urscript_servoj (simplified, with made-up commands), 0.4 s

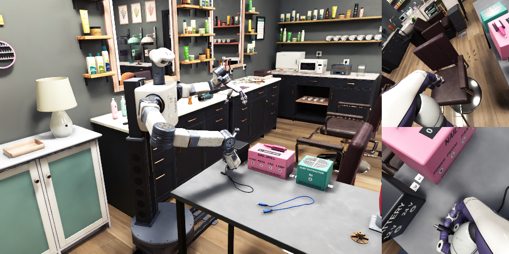R joints 79 59 -95 101 97 -58 62, 493 -196 37, -48 55 -68, 78 -8 -61, 1, tips 18 34 107, 19 55 108, 6 45 63, -10 43 56, -22 42 51. L joints 85 53 -56 125 69 -102 63, 485 200 282, 0 0 -100, -100 0 0, 96, tips 15 12 123, 21 -106 124, 4 -106 125, -13 -107 122, -28 -104 102. Torso joints 662. Camera 663 -1484 693, -26 91 -32, 96 26 -3
right: servoj([1.3761, 1.0286, -1.6552, 1.7633, 1.6871, -1.0108, 1.0776])
right: rq_move(252)
right: set_thumb([0.018, 0.034, 0.107])
right: set_index([0.019, 0.055, 0.108])
right: set_middle([0.006, 0.045, 0.063])
right: set_ring([-0.010, 0.043, 0.056])
right: set_little([-0.022, 0.042, 0.051])
left: servoj([1.4802, 0.9256, -0.9817, 2.1895, 1.2065, -1.7782, 1.0978])
left: rq_move(0)
left: set_thumb([0.015, 0.012, 0.123])
left: set_index([0.021, -0.106, 0.124])
left: set_middle([0.004, -0.106, 0.125])
left: set_ring([-0.013, -0.107, 0.122])
left: set_little([-0.028, -0.104, 0.102])
set_torso([0.662])

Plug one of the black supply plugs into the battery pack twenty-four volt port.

right: servoj([1.4035, 1.0361, -1.6815, 1.8485, 1.5795, -1.0534, 1.4598])
right: rq_move(255)
right: set_thumb([0.018, 0.039, 0.104])
right: set_index([0.021, 0.048, 0.104])
right: set_ring([-0.011, 0.042, 0.056])
right: set_little([-0.021, 0.042, 0.051])
